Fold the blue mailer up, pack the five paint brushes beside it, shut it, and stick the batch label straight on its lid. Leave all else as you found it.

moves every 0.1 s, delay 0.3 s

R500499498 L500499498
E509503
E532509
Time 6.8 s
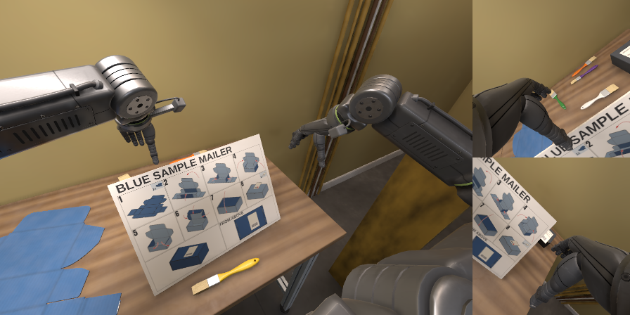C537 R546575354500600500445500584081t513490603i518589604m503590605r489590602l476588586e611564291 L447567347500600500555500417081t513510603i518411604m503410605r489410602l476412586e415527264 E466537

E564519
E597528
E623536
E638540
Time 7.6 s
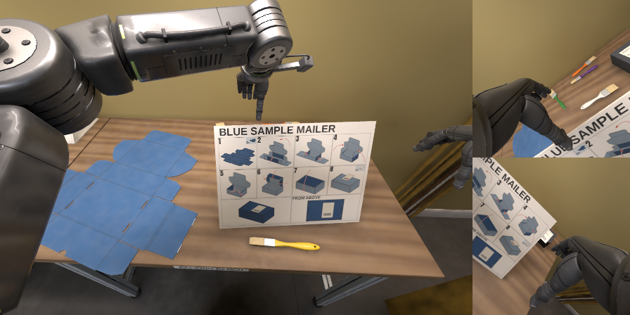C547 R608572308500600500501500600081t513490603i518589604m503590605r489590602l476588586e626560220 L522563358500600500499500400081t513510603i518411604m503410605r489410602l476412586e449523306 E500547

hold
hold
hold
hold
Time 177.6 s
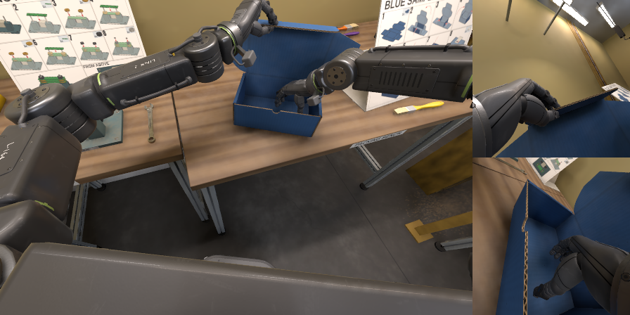C558 R540603362500600500433500574067t513500605i518579605m504579606r490579602l477580590e600534290 L520552377570549551488579440000t511466604i520456606m506453605r492464547l482465543e417560312 E506557

R557477487e528506468 L499495503496500501500t501508500i499490500m500492500r500502502l500500502
R567487488e528512467 L497494500t501510500i500488499m500492499r500503503l500501503
R572493488e525514468 L490489494t502508500i500490500m500495499r500501505l501502503
R574496490 L481482487499500500500m500499500r500500503l500501504
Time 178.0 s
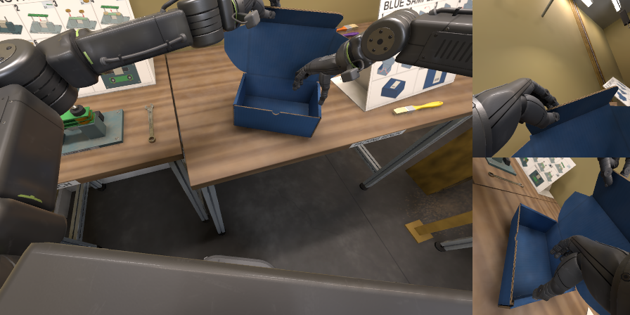C558 R553584356500600501433500574069t512498605i517580605m504580606r490581602l477581589e611529276 L520546381568560542484568429008t510470604i520453606m506447606r492464547l482465543e419545314 E506557

R573499494500501499500 L471484479498499504500r500500502
R572501499501503498500 L465493469495499511500r500500502
R571504505502507495500e506508491 L461507461492498520500l500500501e469461474
R570505511503513492500e503503496 L459519455488497527500r500500502l501500501e472459471
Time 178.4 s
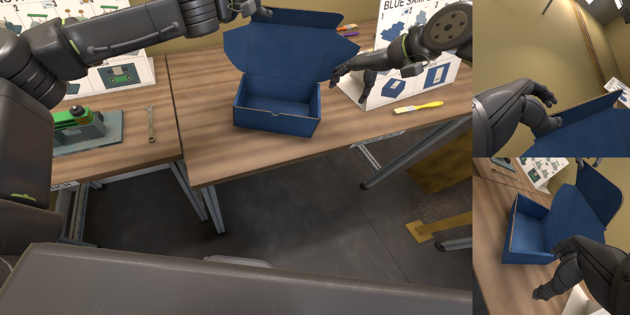C558 R574581353500600500433500574069t512498605i517580605m504580606r490581602l477581589e617532267 L517543379568561541484567428025t512479604i520442605m506441605r492466551l482467547e415542312 E506557

R569508516505517490500e499501502 L456527456488500531500e473464470
R568510521506519489500 L453529463489507531500r500500502l500500501
R568511524506519488500 L449528475491517529500l500500501
R567512526506519488500 L447525486492525525500
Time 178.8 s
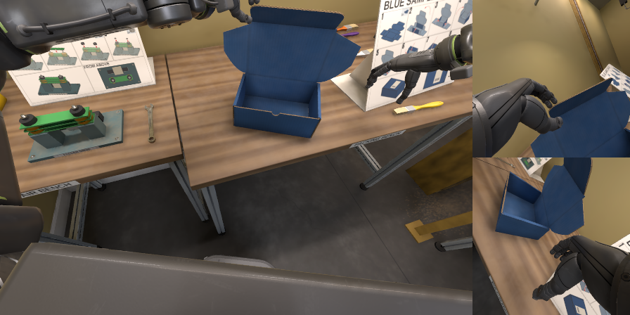C558 R599582355504600502438501579069t513498605i517580605m504580606r490581602l477581589e621536263 L505544368554575538475558422026t513480604i520442606m506441606r492466553l482467549e405531304 E506557

R567512527506520488500 L445522492493531522500
R567512527506520488500 L444519492494534520500
R555509521505516490500 L443517486495528516500t500506501i500494500m500494500
R534505512504510493500 L440515478497516510500t500512501i500489500m500489500
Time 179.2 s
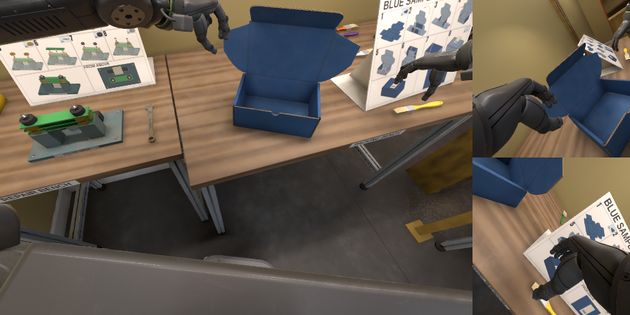C558 R623586363517598506457502590069t513498605i517580605m504580606r490581602l477581589e619537267 L487554358529593523447536423026t513480604i520441606m506441606r492466555l482467550e395526294 E506557

R514501504e494501509 L437514469499503504500t500516500i500484500m499484500
Re497498504 L434512461499495502500t500513500
L433512457499492501500
L433512456499492501500
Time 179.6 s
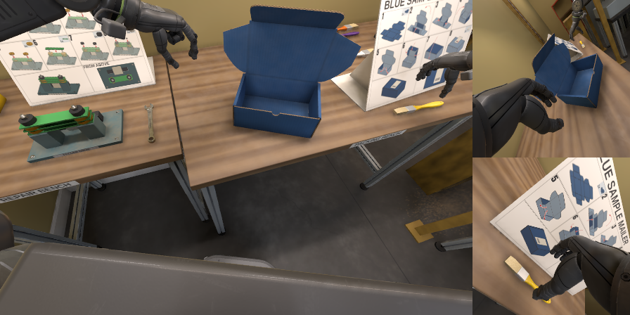C558 R643590370529596507476500597069t513498605i517580605m504580606r490581602l477581589e615541275 L465561352515598510420518444040t512487605i520434606m506434606r492466555l482467550e383534282 E506557

L434512456499492501500
L434512455499491501500
L446509462499493501500
L467506476
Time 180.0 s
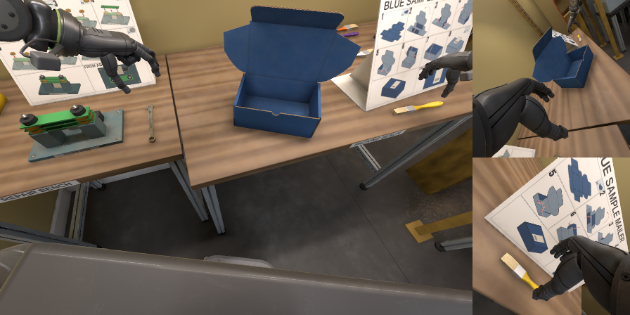C558 R644589371530595507477500597069t513498605i517580605m504580606r490581602l477581589e615540276 L445565340514598512424518438060t512497605i520425606m505425606r492466555l482467550e374543266 E506557

L486503490499498500500
hold
hold
hold
